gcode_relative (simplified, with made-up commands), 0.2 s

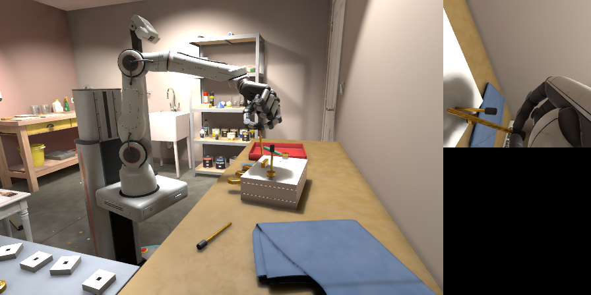R 583 108 243, 15 -72 -68, 99 13 9, 0, tips 25 50 154, 28 79 157, 9 64 89, -15 61 79, -31 59 72. Base. Camera 931 -649 385, -54 81 -24, 84 55 -2

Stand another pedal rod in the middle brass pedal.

G91 G1 X11.2 Y25.6 Z3.2 A-7.9 B-0.4 C1.2 S0.0
